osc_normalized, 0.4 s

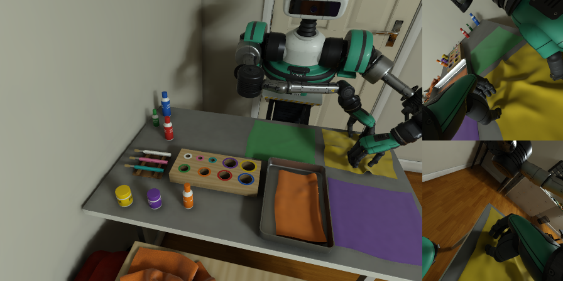R 295 260 15, 0 0 -100, -7 100 0, 22, tips 16 31 124, 21 68 125, 4 67 125, -13 61 122, -27 64 109. L 472 255 28, 0 1 -100, 2 100 1, 36, tips 15 -21 124, 21 -72 126, 4 -73 125, -12 -73 122, -28 -75 109. Base. Camera 1253 -58 630, -76 -22 -61, -28 96 1

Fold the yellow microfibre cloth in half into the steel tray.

[0.000, 0.000, 0.000, 0.000, 0.000, 0.000, 0.51, 0.000, 0.000, 0.000, 0.000, 0.000, 0.000, 0.000, 0.000, 0.000, 0.000, 0.000, 0.000, 0.000, -0.009, 0.000, 0.003, -0.047, -0.007, -0.001, -0.001, -0.046, 0.25, 0.000, 0.000, 0.000, 0.000, 0.000, 0.000, 0.000, 0.000, 0.000, 0.000, 0.000, 0.000, 0.000, 0.000, 0.000, 0.000, 0.000, 0.000]
